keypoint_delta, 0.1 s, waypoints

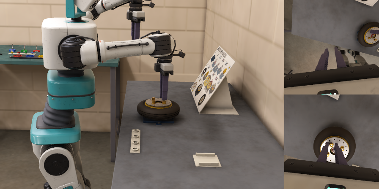R 112 537 1685, 0 100 0, 21 0 -98, 22. L -28 335 1956, 0 100 0, 40 0 -92, 24. Base. Camera 1486, 1 30 95, 100 -2 0

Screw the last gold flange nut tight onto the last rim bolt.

R500501500481499490518499509 L500501499501499502501499502 B500500500
